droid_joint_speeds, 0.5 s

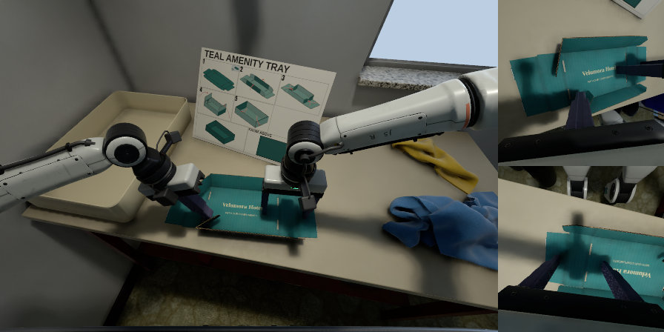R joints 100 24 -122 107 -89 60 -94, 402 -98 14, 0 0 -100, 11 99 0, 100. L joints 58 50 -72 115 82 -73 55, 384 109 39, -4 -39 -92, -9 -92 39, 0. Torso joints 355. Base. Head 0 50. Camera 145 0 519, 64 0 -77, 0 -100 0

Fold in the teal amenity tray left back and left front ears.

[0.06, 0.03, 0.03, 0.06, 0.04, 0.04, 0.01, 0.22, 0.35, -0.36, -0.24, -0.28, -0.24, -0.53, 0.20, 0.69, -0.001, 0.000, 0.000, 0.000, 0.00, 0.00]
